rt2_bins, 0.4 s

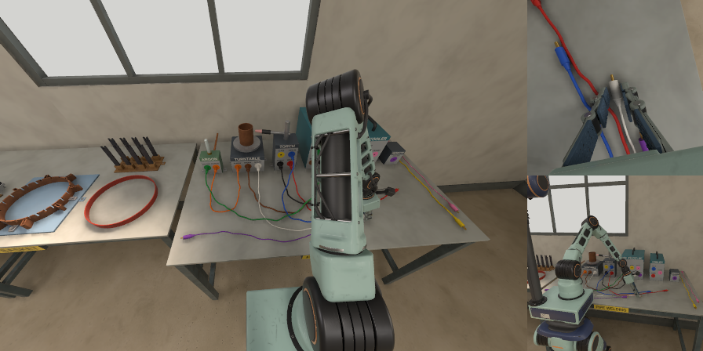R 385 -350 805, 3 -42 -91, -100 -6 0, 23. Base. Head -4 46. Camera 0 129 1482, 69 -5 -72, -7 -100 0

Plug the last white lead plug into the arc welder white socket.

0 128 129 128 127 129 128 254 128 128 128 128 128
